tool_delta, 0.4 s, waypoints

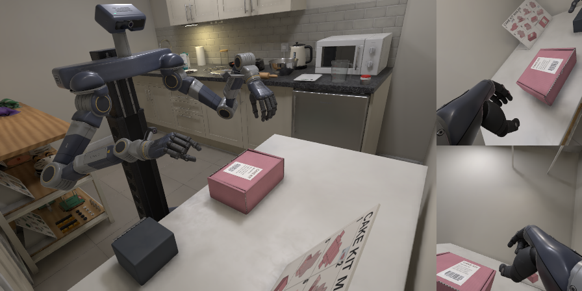R -112 354 668, 86 49 -12, 42 -82 -39, 26, tips 15 19 124, 15 75 125, 6 44 74, -10 40 66, -22 39 60. L 130 353 923, 3 100 -8, -40 9 91, 42, tips 15 -18 124, 21 -75 125, 4 -75 125, -13 -75 121, -27 -78 109. Base. Camera 546, -5 45 89, 99 11 0

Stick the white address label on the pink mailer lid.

done
